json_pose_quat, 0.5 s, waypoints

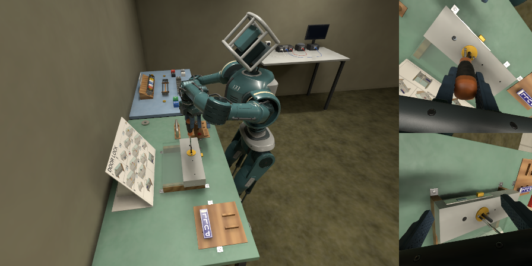R 276 -10 172, 0 53 -85, -31 81 51, 110. L 366 98 267, 0 0 -100, -51 86 0, 28. Base. Camera 429 1019 887, -10 -80 -59, -99 13 -1
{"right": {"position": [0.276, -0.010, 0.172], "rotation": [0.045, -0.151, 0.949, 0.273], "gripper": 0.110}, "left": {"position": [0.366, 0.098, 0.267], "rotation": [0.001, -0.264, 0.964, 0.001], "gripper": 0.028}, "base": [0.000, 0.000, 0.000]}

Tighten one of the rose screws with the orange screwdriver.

{"left": {"position": [0.366, 0.099, 0.261], "rotation": [0.001, -0.055, 0.998, 0.001], "gripper": 0.000}}
